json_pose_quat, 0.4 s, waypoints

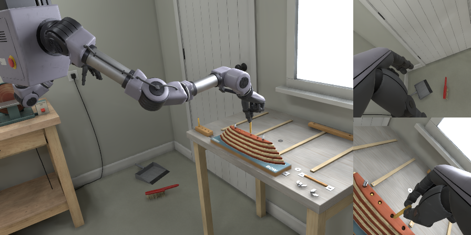R 547 -617 171, 0 0 -100, 100 -8 0, 0, tips 15 38 125, 21 54 126, 5 45 63, -12 43 55, -28 40 51. L 459 354 294, 1 0 -100, -100 1 -1, 96, tips 15 12 123, 26 -105 124, 5 -106 125, -16 -106 122, -39 -100 104. Base. Camera -502 -1165 661, 69 63 -36, 64 -76 -13
{"right": {"position": [0.547, -0.617, 0.171], "rotation": [0.001, -0.736, -0.677, 0.001], "gripper": 0.000, "thumb": [0.015, 0.038, 0.125], "index": [0.021, 0.054, 0.126], "middle": [0.005, 0.045, 0.063], "ring": [-0.012, 0.043, 0.055], "little": [-0.028, 0.040, 0.051]}, "left": {"position": [0.459, 0.354, 0.294], "rotation": [0.004, -0.702, 0.712, -0.002], "gripper": 0.096, "thumb": [0.015, 0.012, 0.123], "index": [0.026, -0.105, 0.124], "middle": [0.005, -0.106, 0.125], "ring": [-0.016, -0.106, 0.122], "little": [-0.039, -0.100, 0.104]}, "base": [0.000, 0.000, 0.000]}

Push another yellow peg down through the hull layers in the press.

{"right": {"position": [0.550, -0.616, 0.155], "rotation": [0.002, -0.736, -0.677, -0.018], "thumb": [0.018, 0.050, 0.121], "index": [0.020, 0.041, 0.121], "ring": [-0.012, 0.043, 0.056], "little": [-0.027, 0.040, 0.051]}, "left": {"position": [0.460, 0.354, 0.294], "little": [-0.040, -0.100, 0.104]}}
